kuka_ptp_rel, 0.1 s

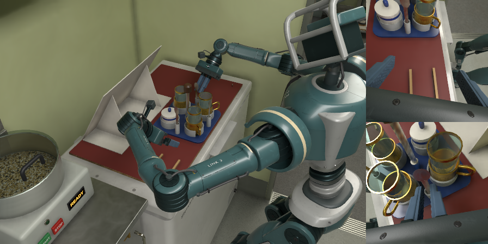R joints 69 20 -59 55 100 -79 111, 595 -58 108, -5 69 -73, 100 7 0, 13. L joints 71 77 -73 99 -54 71 -72, 438 291 150, 7 -69 -72, -100 -8 -1, 110. Torso joints 406. Base. Camera -311 915 1007, 56 -54 -63, -70 -72 -1

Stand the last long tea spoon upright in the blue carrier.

R: GRIP(21.8)
